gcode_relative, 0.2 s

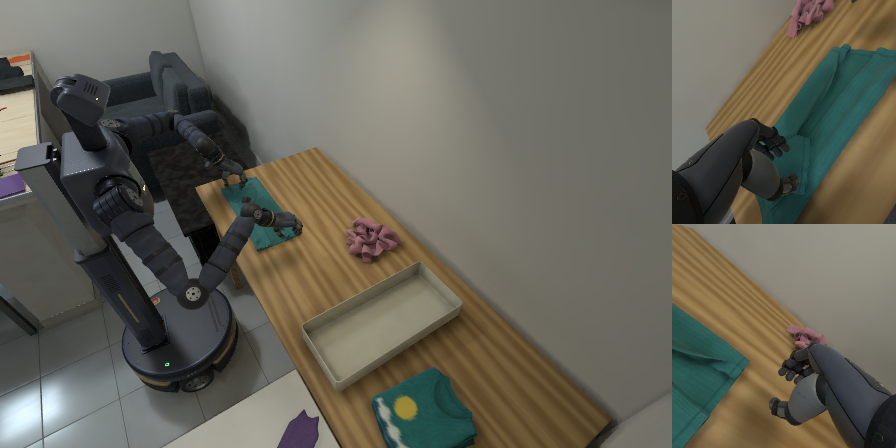R 553 -272 903, 13 1 -99, 98 12 13, 34, tips 15 22 124, 21 71 125, 4 71 125, -12 72 121, -28 73 109. L 450 103 903, -12 4 -99, -95 29 13, 34, tips 15 -22 124, 21 -71 125, 4 -71 125, -12 -71 122, -28 -73 109. Base. Camera 265 -1228 1896, 33 64 -69, 89 -46 0

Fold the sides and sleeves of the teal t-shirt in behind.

T1 G91 G1 X-7.6 Y0.4 Z0.0 A-0.1 B0.4 C4.1 S27.6
T1 M100 (thumb) 0.1 1.9 0.0
T1 M100 (index) 0.0 -2.4 0.0
T1 M100 (middle) 0.0 -2.1 0.0
T1 M100 (ring) 0.0 -2.1 0.0
T1 M100 (little) 0.0 -1.0 0.0
T2 G91 G1 X10.1 Y-12.7 Z1.0 A-0.6 B-0.1 C-2.8 S27.3
T2 M100 (thumb) 0.1 -1.9 0.0
T2 M100 (index) 0.0 2.1 0.0
T2 M100 (middle) 0.0 1.1 0.0
T2 M100 (ring) 0.0 2.0 0.0
T2 M100 (little) -0.1 1.2 0.0
